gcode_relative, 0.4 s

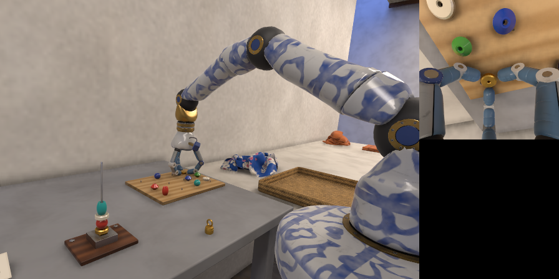R 657 66 9, 1 1 -100, 59 81 1, 29, tips 0 -23 132, 20 11 132, -20 11 132. Base. Camera -72 486 272, 80 -58 -16, -57 -82 7

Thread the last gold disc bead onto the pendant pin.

G91 G1 X0.0 Y0.0 Z0.0 A0.0 B0.0 C0.0 S16.9
M100 (thumb) 0.0 5.6 0.2
M100 (index) -5.5 -2.4 -0.7
M100 (middle) 5.2 -2.5 -0.8
